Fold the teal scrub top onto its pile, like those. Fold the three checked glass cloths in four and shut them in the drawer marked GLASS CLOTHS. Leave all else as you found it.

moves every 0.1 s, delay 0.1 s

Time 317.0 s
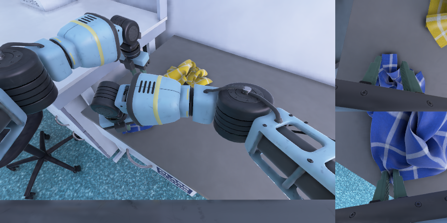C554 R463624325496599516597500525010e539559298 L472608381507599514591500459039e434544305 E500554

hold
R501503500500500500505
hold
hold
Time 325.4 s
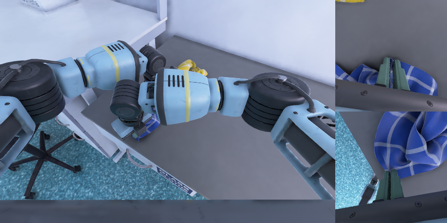C554 R475618316492599508572500569002e555556303 L490623357503600501532500405009e435551304 E500554

L500504500500500500497
hold
hold
L499503500500500500504
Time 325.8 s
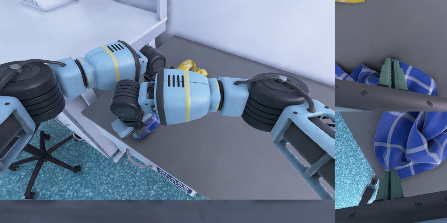C554 R475618316492599508572500569002e555556303 L490623357503600501532500405003e435551304 E500554

L499503500500500500495
hold
hold
L499504500
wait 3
L499503500
hold
hold
R501493499497496496500 L499489501499501500500
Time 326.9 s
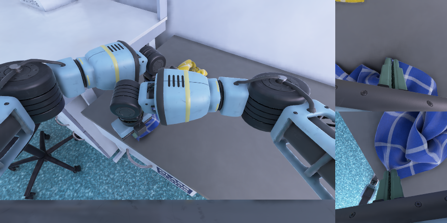C554 R475618316492599508572500569002e555556303 L490623356503600501532500405002e435551304 E500554

R503485498495492493500 L499475502498502500500
R504481497495490492500 L499468503498502500500
R505481497497489493500 L498471502498501500500
R507479498500487494500 L496472502498499499500
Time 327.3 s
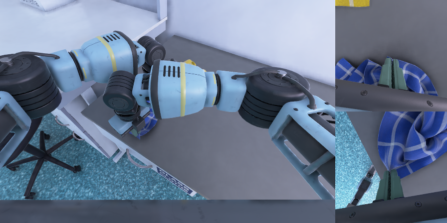C554 R476613315499600502565499576002e552552303 L490615357503600499530498405002e434547305 E500554

R509478498502486495500 L494474503497498498500
R511477497502485496500 L494476503496498497500e496487500
R512477497502484496500 L493478503496498497500
R513476497503484497500e509480503 L492478503496498498500
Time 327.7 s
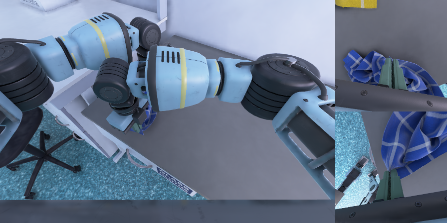C554 R480602314507600505545493589002e553544304 L488602358506600494532493405002e432540305 E500554

R513476497503485497500e510479502 L493479502496498498500
R513477498503485497500 L495478501497497497500
R512478498503484497500 L496478500498495497500
R513479499503485497500 L496479499499494496500
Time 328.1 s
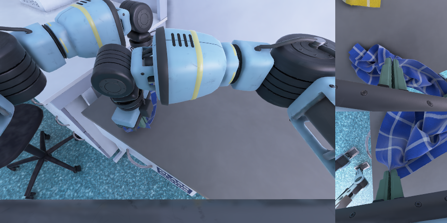C554 R486592313509599512522487597002e558537305 L485593359511599490535487407002e430537305 E500554

R513478500503485497500 L496478499500493496500
R514478500503484497500 L495478498499492496500
R514478501503484497500 L496479497499493496500
R515479502502485497500 L496479497500493496500
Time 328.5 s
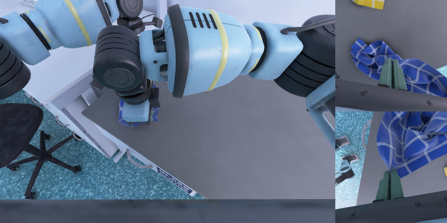C554 R492582313510598519497481598002e563530305 L483583359518598490544483412002e424533304 E500554

R516479502502485498500 L495479497500493497500
R516479502503484498500 L495479496499493496500
R516480502503484497500 L495479495499492496500e486489496
R515480503503485497500 L495480495499492496500
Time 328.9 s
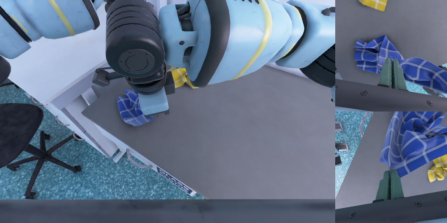C554 R498574313508597524477478595002e569526304 L481575357523597492551481416002e419531303 E500554

R514479503503485498500 L495479495500493496500
R514479504503485498500 L495480495500493496500
R514479504503484497500 L495478494499493496500
R514479504503484497500 L495479494499492496500
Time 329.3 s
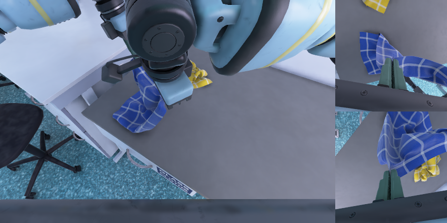C554 R504565315505595530454475586002e577521303 L479566355530595495559477423002e413527301 E500554

R512478504503485498500e519487493 L495479494500492497500
R511479504504485498500e510491494 L496479493502491497500e484490492
R511479505505485499500e518492493 L496478492503489497500e482488490
R511478505505485500500 L497477492504488497500e483489490
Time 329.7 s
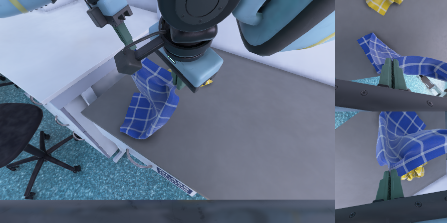C554 R510553316500593537432473568002e587515299 L476554351536593501569475432002e404521296 E500554

R511478505504484499500 L498479491503488497500e485489490
R511479506504484499500 L499479490503488497500
R511478506505485499500 L499479488503489497500
R510477505505485499500 L500477487504489497500
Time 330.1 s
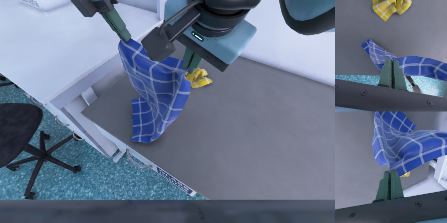C554 R515544319491590542418470549002e595512295 L476544347538591513579475444002e398517292 E500554

R509479505504485499500 L500478486504488497500
R509479506505484499500 L500478485503488497500
R510478506505484499500 L501478484503489497500
R510478506504485499500 L501478484504489497500
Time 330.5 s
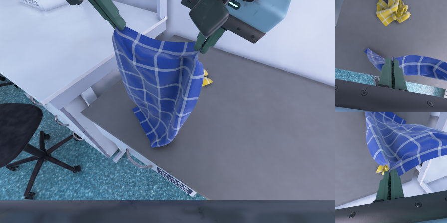C554 R519535321484588545409468528002e600512293 L476536341539589523586474456002e394513288 E500554

R509478506504485500500 L502478482504488497500
R508478507505485500500e513498492 L502478481503488497500e493484488
R509478507505485499500e512497492 L502478481503489497500
R509478507505484499500 L502478481503489497500
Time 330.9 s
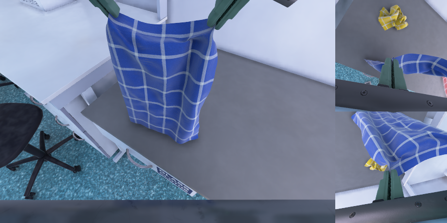C554 R524524324473584546405468502002e607512289 L476525332537585537592472472002e390506282 E500554

R508480506505485499500 L501479482503489497500
R504488504503491500500 L501487488502493498500
hold
hold
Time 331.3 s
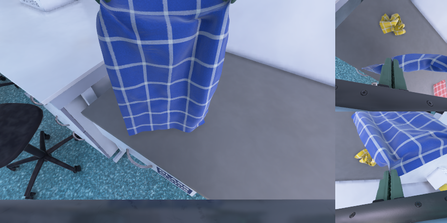C554 R526518326465582546406469484002e610512288 L477518326535582545594469483002e389502280 E500554

hold
hold
hold
hold
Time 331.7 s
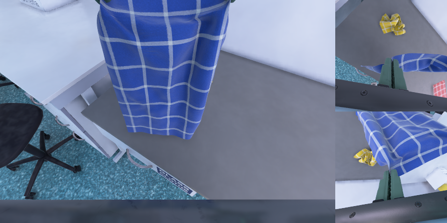C554 R526518326465582546406469484002e610512288 L477519326535582544594469483002e390502280 E500554

R500500500
L501500500
hold
hold
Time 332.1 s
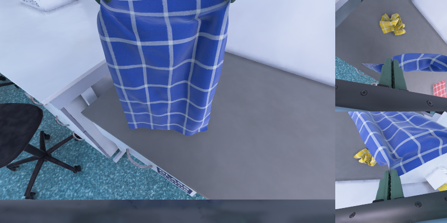C554 R526518326465582546406469484002e610512288 L477519326535582544594469483002e390502280 E500554

hold
hold
hold
hold
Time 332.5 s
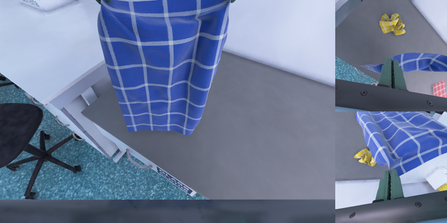C554 R526518326465582546406469484002e610512288 L477519326535582544594469483002e390502280 E500554

hold
hold
hold
hold
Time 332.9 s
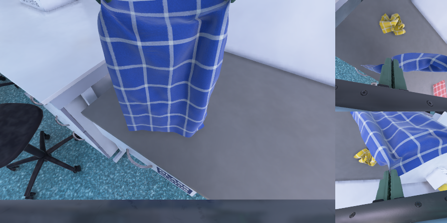C554 R526518326465582546406469484002e610512288 L477519326535582544594469483002e390502280 E500554

hold
hold
hold
hold
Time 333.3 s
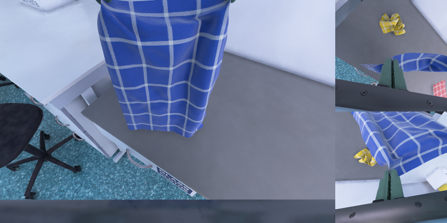C554 R526518326465582546406469484002e610512288 L477519326535582544594469483002e390502280 E500554

hold
hold
hold
hold
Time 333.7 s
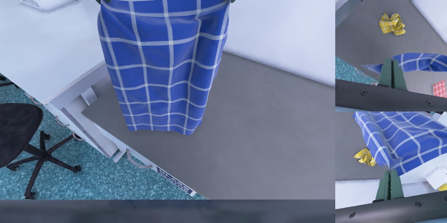C554 R526518326465582546406469484002e610512288 L477519326535582544594469483002e390502280 E500554

hold
hold
hold
hold
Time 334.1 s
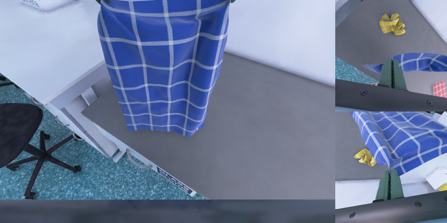C554 R526518326465582546406469484002e610512288 L477519326535582544594469483002e390502280 E500554

hold
hold
hold
hold
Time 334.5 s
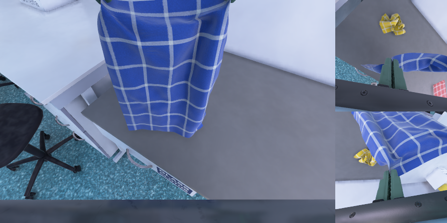C554 R526518326465582546406469484002e610512288 L477519326535582544594469483002e390502280 E500554

hold
hold
hold
hold
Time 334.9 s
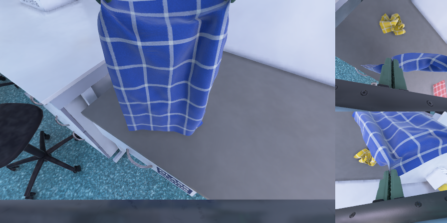C554 R526518326465582546406469484002e610512288 L477519326535582544594469483002e390502280 E500554

hold
B500500498
B499502492
B497504483
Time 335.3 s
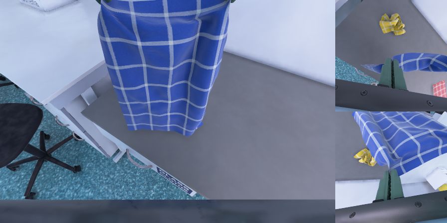C554 R526518326465582546406469484002e610512287 L477519326535582544594469483002e390502280 E500554

B495506473
B493509464
B492511455
B491512447
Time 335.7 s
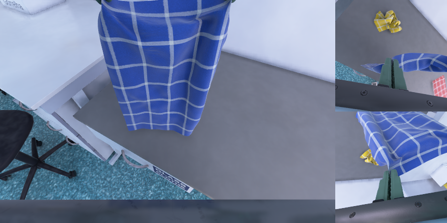C554 R526518326465582546406469484002e610512285 L477519326535582544594469483002e391502282 E500554

B490514440
B489516435
B489517430
R499500500500500499500 B488518426
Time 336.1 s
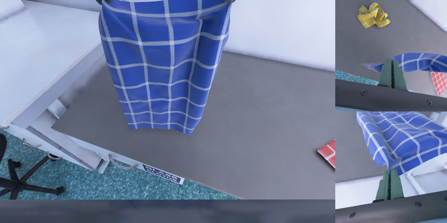C554 R526518326465582546406469484002e611512284 L477519326535582544594469483002e391502282 E500554

R500500500 B487519423
B487520421
B487520420
L499500500 B487519421
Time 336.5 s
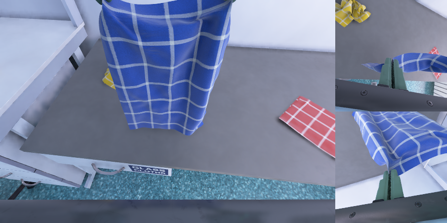C554 R526518326466582546406470484002e609512288 L477519326535582544594469483002e390502280 E500554

B488518423
B488518426
B489517431
B490515436
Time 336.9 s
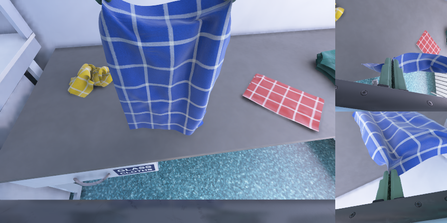C554 R526518326466582546406470484002e611512284 L477519326535582544594469483002e391502282 E500554

B490514442
B491512450
B493510458
B494508466
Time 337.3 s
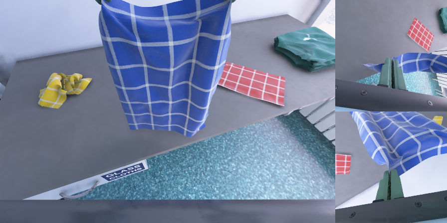C554 R526518326466582546406470484002e609512288 L477519326535582544594469483002e390502280 E500554

B496506475
B498503485
B499501494
hold
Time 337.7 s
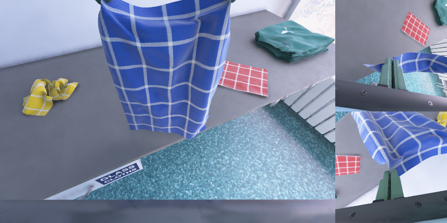C554 R526518326466582546406470484002e610512288 L477519326535582545594469483002e390502280 E500554

hold
hold
hold
hold
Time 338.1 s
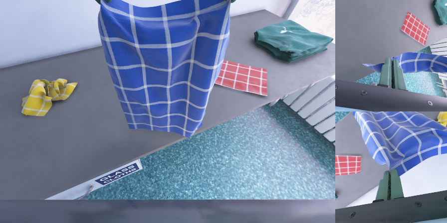C554 R526518326466582546406470484002e609512288 L477519326535582544594469483002e390502280 E500554

hold
hold
hold
hold
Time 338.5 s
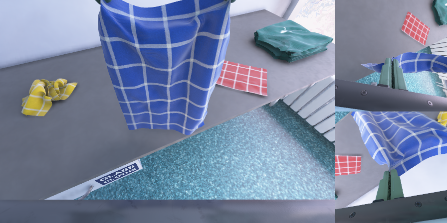C554 R526518326466582546406470484002e609512288 L477519326535582544594469483002e390502280 E500554

hold
hold
hold
hold
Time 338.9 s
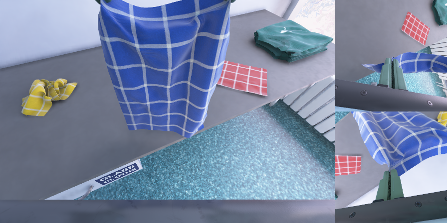C554 R526518326466582546406470484002e609512288 L477519326535582544594469483002e390502280 E500554

hold
hold
hold
hold
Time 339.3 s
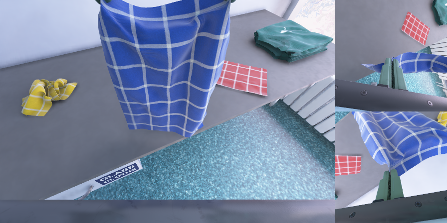C554 R526518326466582546406470484002e609512288 L477519326535582544594469483002e390502280 E500554

hold
hold
hold
hold
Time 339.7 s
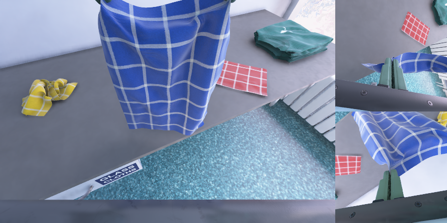C554 R526518326466582546406470484002e609512288 L477519326535582544594469483002e390502280 E500554

hold
hold
hold
hold
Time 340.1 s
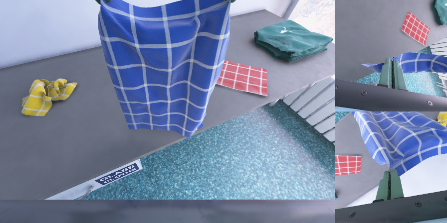C554 R526518326466582546406470484002e609512288 L477519326535582544594469483002e390502280 E500554

hold
hold
hold
R493501502501500499500 L492500500501499501500
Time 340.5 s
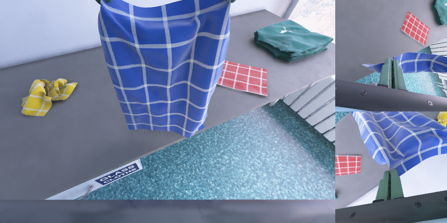C554 R526518326466582546406470484002e609512288 L477519326535582544594469483002e390502280 E500554

R487502505502500498500 L484501501502497503500
R485503507502500497500 L481502503502496503500
R487504508502500497500 L483503505502496503500
R490505510502500497500 L487504507502497504500
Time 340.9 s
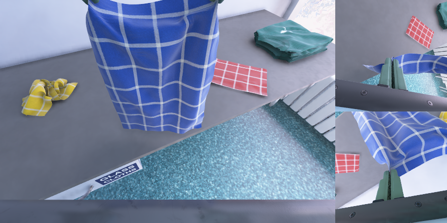C554 R521519329469582548405474483002e604511291 L470519327530582549596473487002e387503278 E500554

R492506511502500497500 L490505508502497504500
R494509512 L492508510501497503500
R495513514501500499500 L494512512501498502500
R496515516501500499500 L496515514501498501500
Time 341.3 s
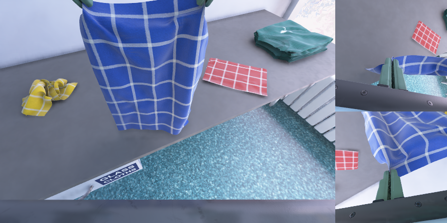C554 R518523334472582549404478482002e600512293 L466523332524582551597478490002e386505278 E500554

R497515517 L496516515501498501500
R498514517501501499500 L497514517501499501500e501504503
R498512518502501499500 L498512519502500501500
R499510520502500499500 L499510519502500501500
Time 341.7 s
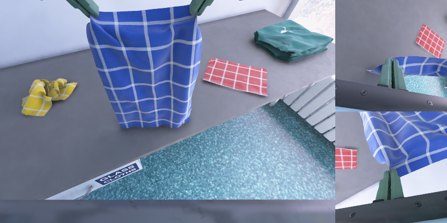C554 R517529342473582551404479483002e599516295 L465529339522582553598480492002e386507279 E500554

R499510520502500499500 L499510520502499501500
R499511520502501499500 L500510521502499501500
R500511519502501499500e497503502 L500510520502500501500
R500511519 L499512518500500501500
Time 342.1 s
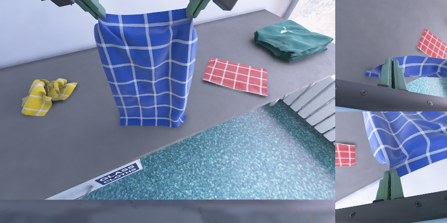C554 R516534351475581553403481483002e597518297 L465534348520581555598481492002e388510283 E500554

R499511518499501499500 L499513517498500501500
R499513517497501499500 L500513517498499501500
R499514516497500499500 L499513517498499501500
R499514516497500499500 L499513517497499501500e507502506
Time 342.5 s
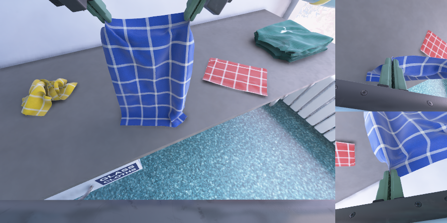C554 R516539358476583551403482484002e593520298 L464539356518583553598482493002e392513286 E500554

R499513516497501499500 L499514516496500501500
R499514516497501499500 L499514516497500501500
R499515516497501498500 L499515516497499501500
R499514516497501498500 L499514516497499501500
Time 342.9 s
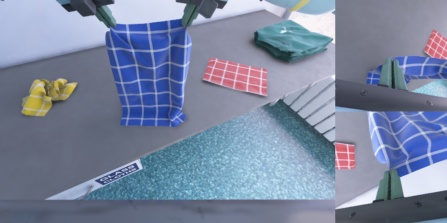C554 R516546366478586546402483486002e589523301 L464546363517586548598483495002e396515290 E500554

R499514516497500499500 L499514516497500501500
R500515516497500499500 L499515515497500501500
R500515516497501499500 L499515515497499501500
R499515515497501499500 L499515515497499501500
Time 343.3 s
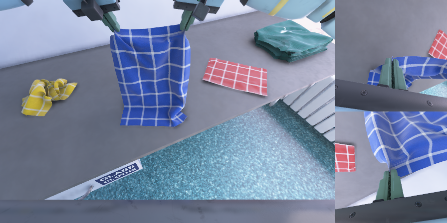C554 R515552372480588543402484487002e584525302 L464551369516588545599484496002e399517292 E500554

R499515515497501499500 L500516515497500501500
R499516515497501499500 L500516515497500501500
R499516515498500499500 L499516515497499501500
R499516515498500498500 L498516515497499501500
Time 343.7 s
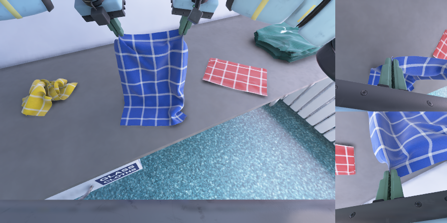C554 R515559379482591538402485488002e576528304 L463559377514591540599485498002e406521297 E500554

R500516514497501498500 L499517514497499501500e514505506
R499517514497501499500 L499517514497499501500
R499517514497501499500 L499516514497500501500
R499517514497501499500 L500517513497500501500
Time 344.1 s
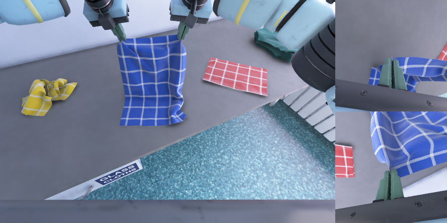C554 R515566385483593534401486490002e569530305 L463566382513593536599486499002e411523300 E500554

R499517513497500499500 L500517512497499501500
R499514511498500499500 L499515511497499501500
R499511509499501499500 L499512509498500501500
R500511508499501499500 L500510507498500501500
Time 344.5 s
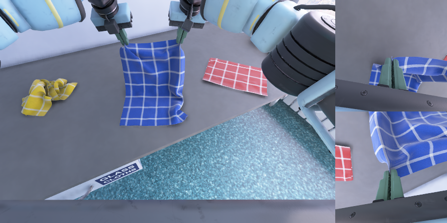C554 R514573390485594530401487491002e557531305 L463573388512594531599487501002e419527302 E500554

R500508505499500499500 L500508505
R500503502e476497494
hold
hold
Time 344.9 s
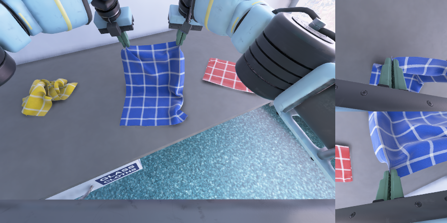C554 R514576392485595529401487491002e544531302 L463576390511595530599488501002e424529304 E500554

hold
hold
hold
L499500500
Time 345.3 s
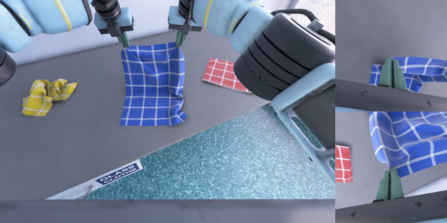C554 R514576392486595529401488491002e544531302 L463576390511595530599488501002e424529304 E500554

hold
L499500501
hold
hold
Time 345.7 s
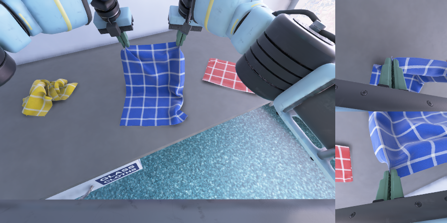C554 R514576392486595529401488491002e545532303 L462576390511595530599488501002e424529304 E500554

R500500499e489496497
Re489496497
Re489496497
L500500499
R500500498 L501500498 B502500500
R501500497 L501500497 B503500501
R501501497499500500500 L501500497 B504500501
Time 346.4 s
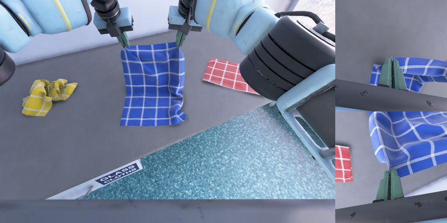C554 R514576392486595529401488491002e550533304 L463576389511595530599488501002e423529304 E500554

R502501496 L501500496 B505500501
R501499494 L502499494 B506501501
R502500493500501500500 L501500493 B506501501
R502501492 L501500493 B507500501
